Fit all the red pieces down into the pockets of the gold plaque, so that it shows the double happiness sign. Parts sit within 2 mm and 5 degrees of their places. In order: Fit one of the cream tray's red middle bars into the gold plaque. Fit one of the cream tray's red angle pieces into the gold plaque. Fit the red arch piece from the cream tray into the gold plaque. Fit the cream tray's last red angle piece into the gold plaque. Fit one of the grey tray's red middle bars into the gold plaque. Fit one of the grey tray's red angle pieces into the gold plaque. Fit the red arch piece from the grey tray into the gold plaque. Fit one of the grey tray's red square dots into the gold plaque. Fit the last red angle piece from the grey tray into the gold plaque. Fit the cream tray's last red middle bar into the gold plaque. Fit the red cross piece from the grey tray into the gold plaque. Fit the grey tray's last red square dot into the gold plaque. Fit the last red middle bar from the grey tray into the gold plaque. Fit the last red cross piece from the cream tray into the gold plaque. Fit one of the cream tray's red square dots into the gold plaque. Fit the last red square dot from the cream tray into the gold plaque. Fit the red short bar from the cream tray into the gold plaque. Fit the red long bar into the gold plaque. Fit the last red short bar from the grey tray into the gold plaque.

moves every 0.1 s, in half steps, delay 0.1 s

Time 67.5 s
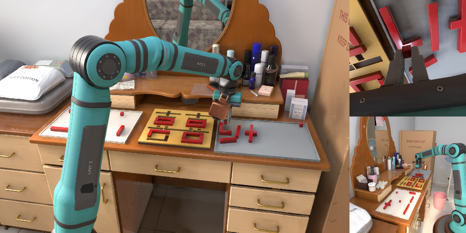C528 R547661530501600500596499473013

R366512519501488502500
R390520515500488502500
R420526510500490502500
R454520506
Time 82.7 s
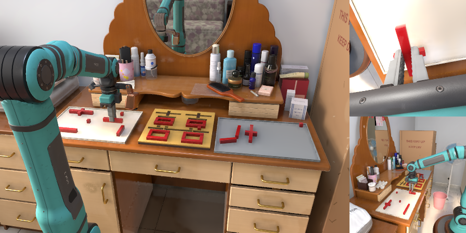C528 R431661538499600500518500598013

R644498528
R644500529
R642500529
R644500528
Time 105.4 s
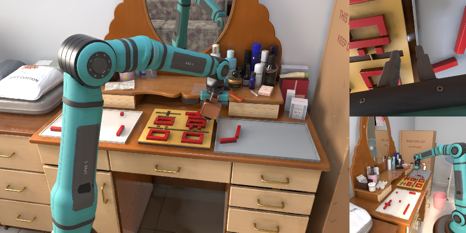C528 R540662533499600500600501491026

R627510485500488498500
R619518486500488498500
R596526489500490498500
R568530492500492498500
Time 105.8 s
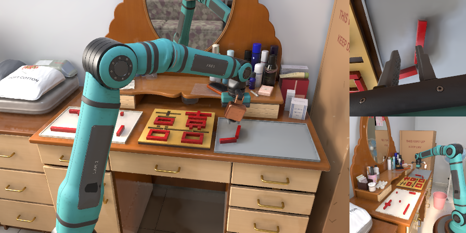C528 R561664530499600500600501498026

R536522495500494498500
hold
hold
hold
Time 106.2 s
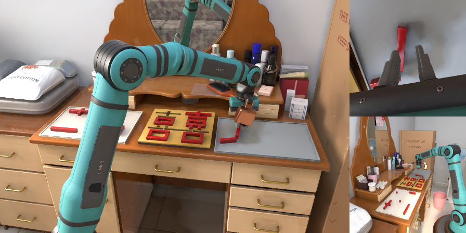C528 R568668530500600500600500501026

hold
R494498498500512500500
R490498498500524500500
R486500496500536500500
R484500497500540500500
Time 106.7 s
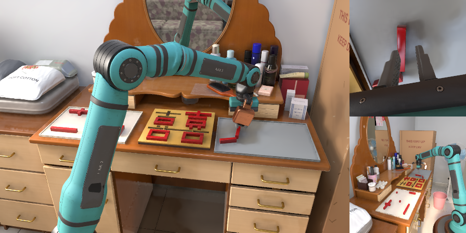C528 R567668530500600500600500494026

R484500496500540500500
R483502496500538500500
R487510497500526500500
R491520498
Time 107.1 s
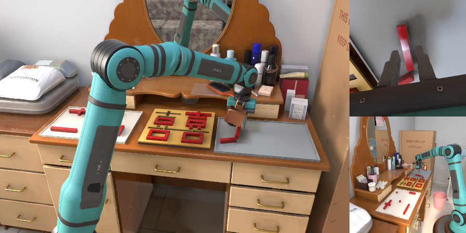C528 R565669529500600500596500472026

R496524499
R497520499
R497512499
R497504499502500499500
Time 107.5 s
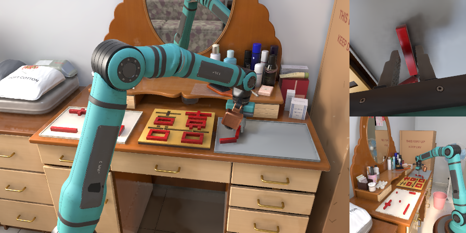C528 R564672529500600500595500468026

hold
R499496498500500500474
R499496498500500500500
hold
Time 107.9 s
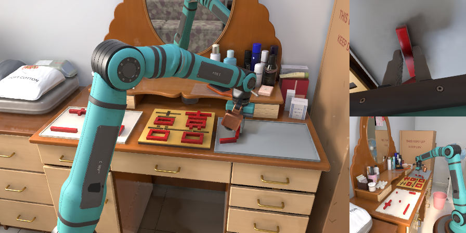C528 R564673529500600500595500468013

hold
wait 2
R497474499
R492452501500498500500
R468434513500484500500
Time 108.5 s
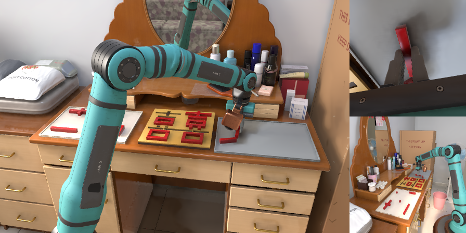C528 R564672529500600500595500468013

R436432528500464500500
R403446543500444500500
R379464552500428500500
R368482557500420500500
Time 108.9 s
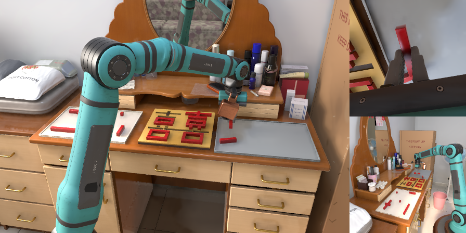C528 R554662534500600500599500488013

R364492559500416500500
R363496559502414500500
R362498560502414500500
R361498559501414502500
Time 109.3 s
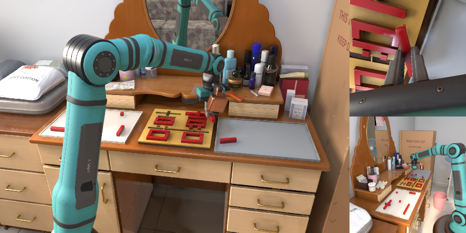C528 R532661544500600500594500535013

R362496560502414501500
R362498560500414500500
R362500560502414501500
R366506559501416501500
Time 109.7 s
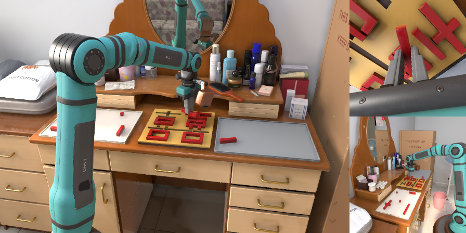C528 R510661554501600500567500575013

R375514555501418502500
R399520545501430502500
R425524532500446500500
R457520517500468500500
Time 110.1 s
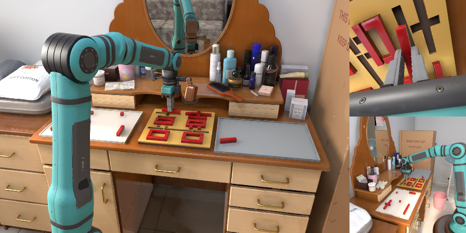C528 R491663562500600500528500596013

R479512507
hold
hold
hold
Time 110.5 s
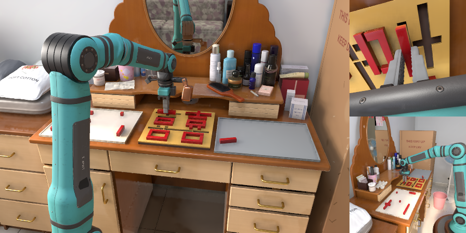C528 R487666564500600500518500598013

R498508498
R497516496
R497524496
R498522498
R500522498
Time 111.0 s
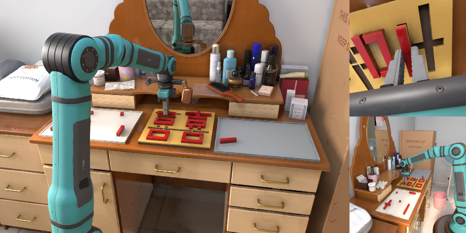C528 R487669564500600500518500598013

R500520498
R500514498
R498506498
hold
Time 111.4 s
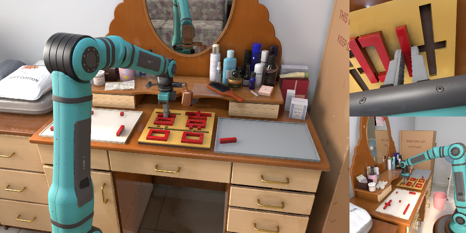C528 R487672564500600500518500598013

hold
R498500498500500500513
R498498498
hold
hold
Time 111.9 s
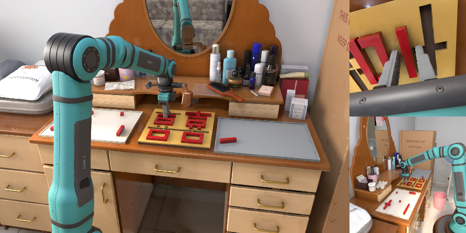C528 R487672564500600500518500598026

hold
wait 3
R498480498
R494464499
R466448504
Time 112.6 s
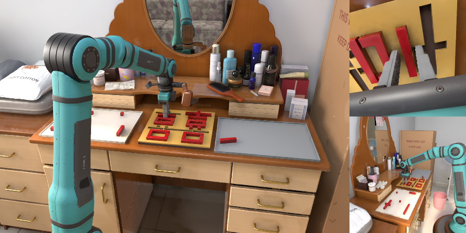C528 R487671564500600500518500598026

R435444510
R399456517
R379468519
R368484521
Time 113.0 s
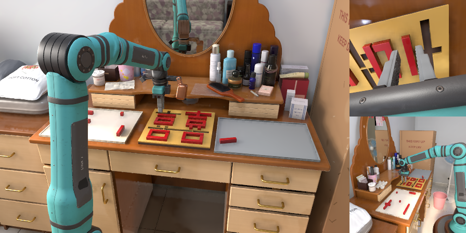C528 R479663565500600500518500598026

R363492520500502502500
R361498520
R361498520
R361498521
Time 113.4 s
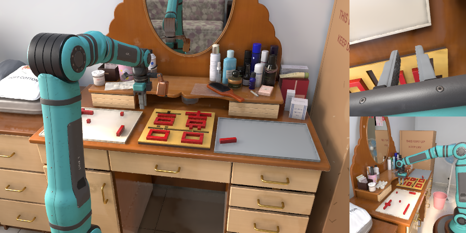C528 R458662569500600500519500598026

R361498521
R361498521
R362498521
R362498521
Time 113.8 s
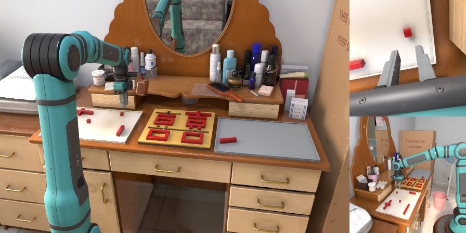C528 R436662573500600500519500598026

R362498521
R362500521
R363504521
R367510520
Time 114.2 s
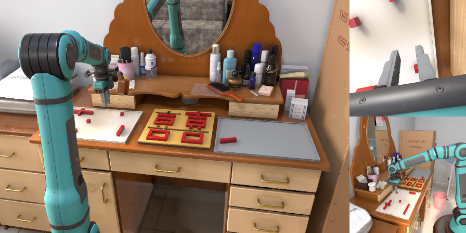C528 R413662576500600500519500598026

R375518519
R399526516
R429530510
R460524506500502502500
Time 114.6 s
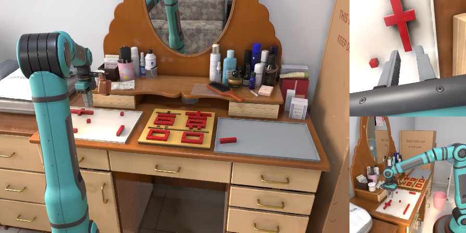C528 R393664580500600500519500598026

hold
hold
R500498498500500500500
hold
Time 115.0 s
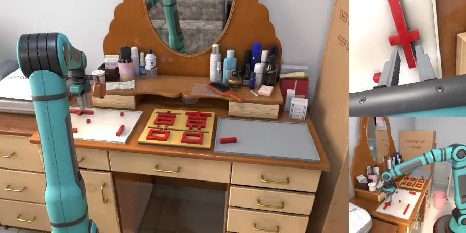C528 R388668581500600500520500598026

hold
R502512498500498500500
R501524496500496500500
R501530496
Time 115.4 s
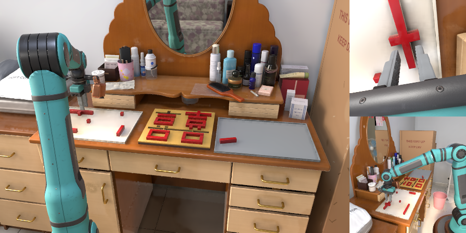C528 R388668581500600500520500598026

R502526498
R502514498
hold
hold
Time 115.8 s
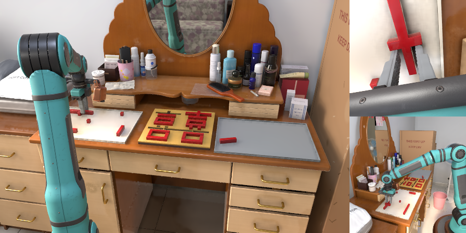C528 R388673580500600500518500598026

R502498498500500500474
hold
hold
hold
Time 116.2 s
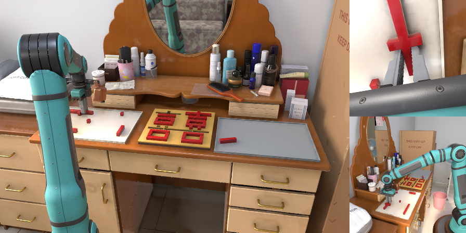C528 R388673580500600500518500598013

hold
hold
hold
hold
R504498497
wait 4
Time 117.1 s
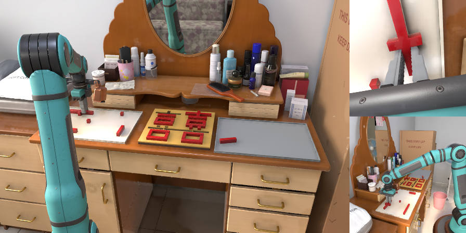C528 R388673580500600500518500598013

R502476500
R508454499
R534434496
R568432493
R604446491
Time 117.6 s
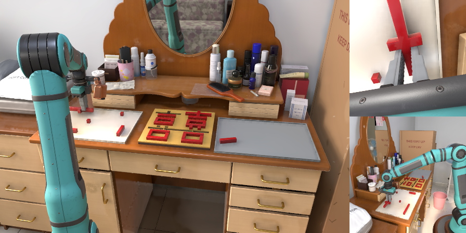C528 R389668580500600500518500598013

R628466489
R642482486
R646492485
R648496485
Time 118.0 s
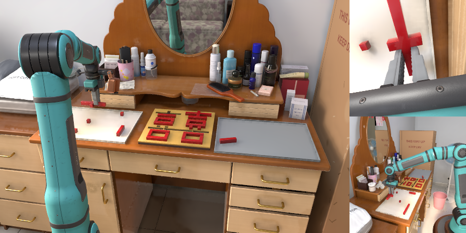C528 R408661579499600500518501598013

R648498487
R648498487
R648498487
R646498488
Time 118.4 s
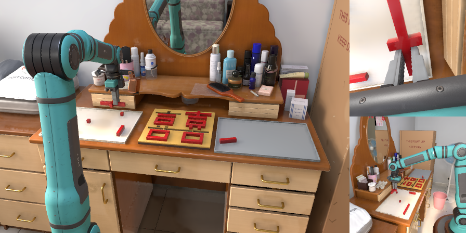C528 R431661577499600500518500598013

R646498486
R646498486
R648498485
R648500487
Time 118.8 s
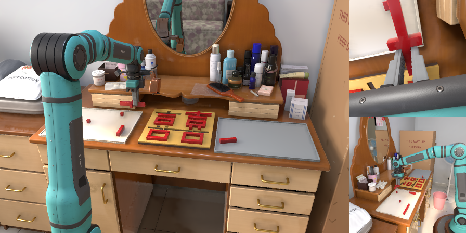C528 R455661575499600500518501598013

R646502487
R642508488
R632514488
R608522490
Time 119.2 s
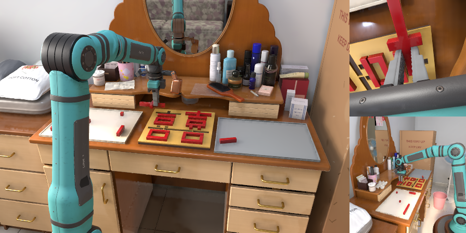C528 R478661573499600500518501598013

R580526493
R546522496
hold
hold
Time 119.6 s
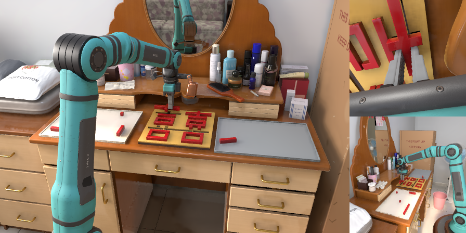C528 R494665572500600500518500598013

hold
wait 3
R496496499
hold
hold
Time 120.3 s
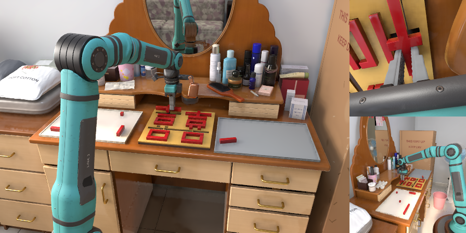C528 R494666572500600500518500598013

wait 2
R498508500
R498518500
R498524500
R498524498
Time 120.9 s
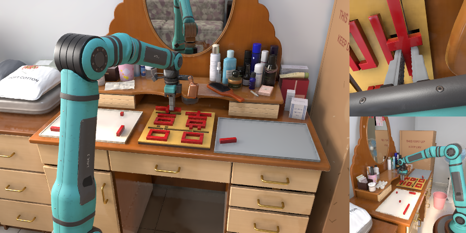C528 R494667572500600500518500598013

R498520498
R498518498
R498512498
hold
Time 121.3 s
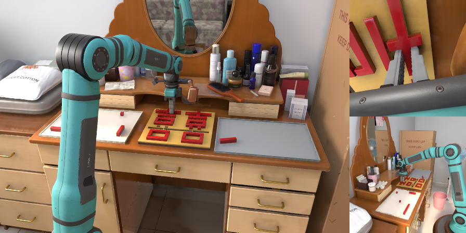C528 R494671572500600500518500598013

hold
R498502498500500500513
R498500498
hold
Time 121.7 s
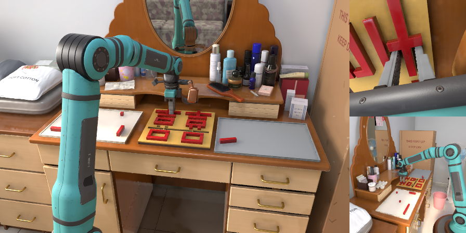C528 R494672572500600499518501598026

R498492498
hold
hold
hold
hold
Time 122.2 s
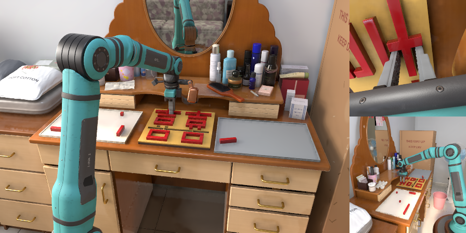C528 R494672572500600500518500598026

hold
R500480498
R494464499502502500500
R464448501502514500500
R425444502500528500500
R388456502500540500500
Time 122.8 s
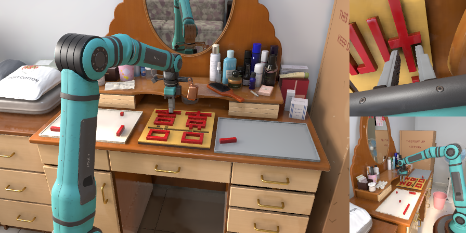C528 R493668572500600500520500598026

R365470503500544500500
R352486502500546500500
R349492503500546500500
R347498503501546502500
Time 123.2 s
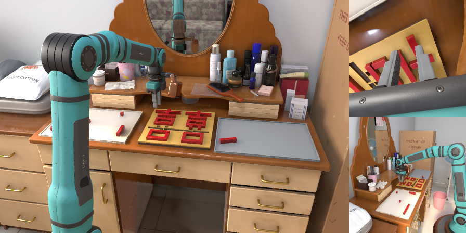C528 R474662573500600500542500591026

R347502504501546502500
R350508503501546502500
R361518503498546501500
R388526503498542501500
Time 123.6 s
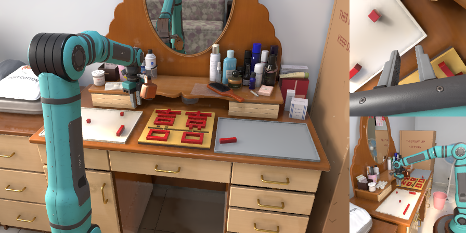C528 R449662574501600500564499577026

R421532501500538503500
R455526502501526501500
R480514499
hold
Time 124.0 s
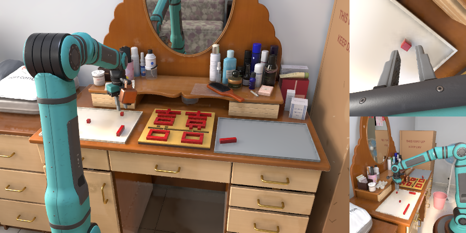C528 R434667574500600500579500561026

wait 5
R501498498
hold
hold
R500498500500486500500
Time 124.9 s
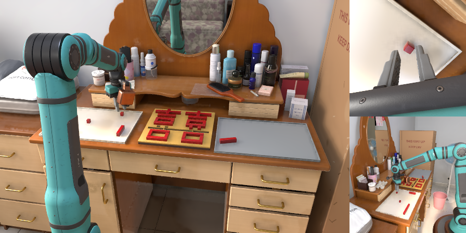C528 R433668574500600500581500559026

R498500499500472500500
R498500499500462500500
R498500499500458500500
R501498499500456500500
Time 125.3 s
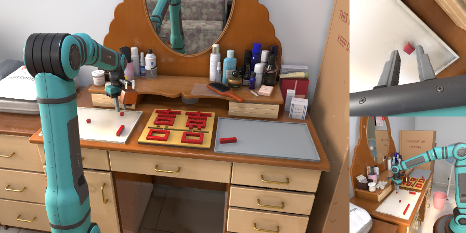C528 R433668574500600500571500570026

R500498500500456500500
R500500500500456500500
R499500498500456500500
R499500498500456500500
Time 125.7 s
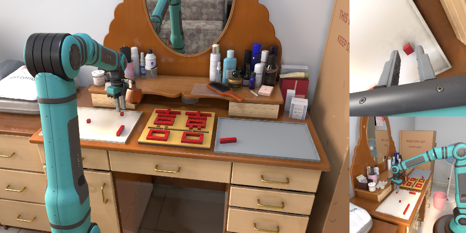C528 R433668574500600500552500586026

R499498498500456500500
R500498500500456500500
R500500500500460500500
R499510498500470500500
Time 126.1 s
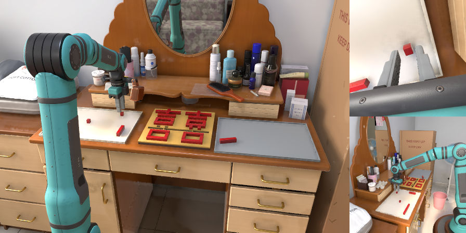C528 R433668574500600500529500596026

R499520498
R500524498
R500522498
hold
